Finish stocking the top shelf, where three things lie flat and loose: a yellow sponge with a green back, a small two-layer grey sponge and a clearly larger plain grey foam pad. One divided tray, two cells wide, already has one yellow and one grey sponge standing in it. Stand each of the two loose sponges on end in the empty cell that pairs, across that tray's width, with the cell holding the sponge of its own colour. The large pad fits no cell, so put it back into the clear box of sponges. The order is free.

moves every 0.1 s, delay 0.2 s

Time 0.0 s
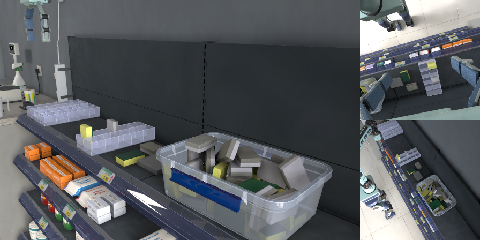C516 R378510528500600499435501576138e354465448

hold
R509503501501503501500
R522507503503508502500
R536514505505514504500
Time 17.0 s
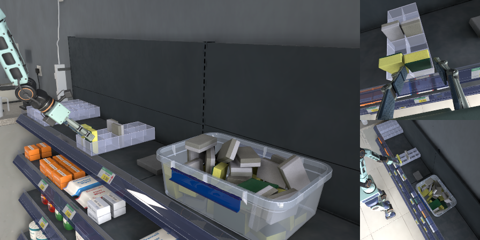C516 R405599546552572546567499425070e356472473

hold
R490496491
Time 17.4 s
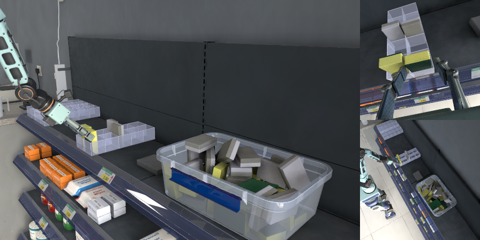C516 R404599546552572545566499425070e355471472

R506482483499516508500
R518484486499520511505
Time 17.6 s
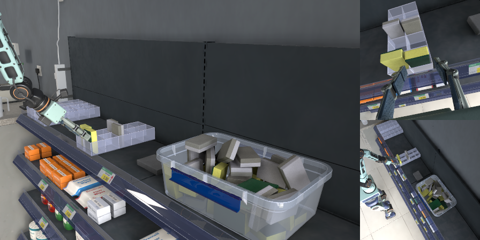C516 R400597541552573545565500424070e354469465

R531487486499524512500
R543491486499527512513
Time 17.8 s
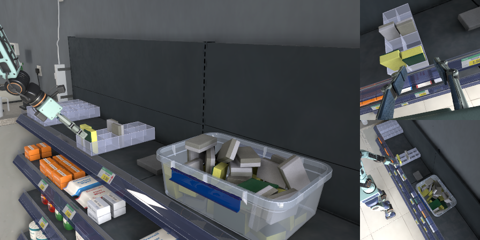C516 R403593538553576537554504416070e354467460

R549497487498527511500
R553499487498528509511
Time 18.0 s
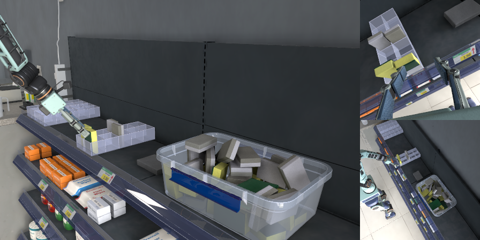C516 R410590534552581527537507407076e356467460

R553501488498527507500
R553503489498527506512
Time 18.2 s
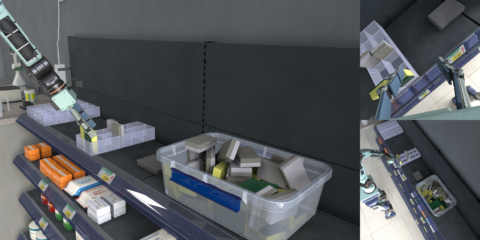C516 R421589531549586515516508402085e360469465

R554505490498527504500
R554507490498528502511
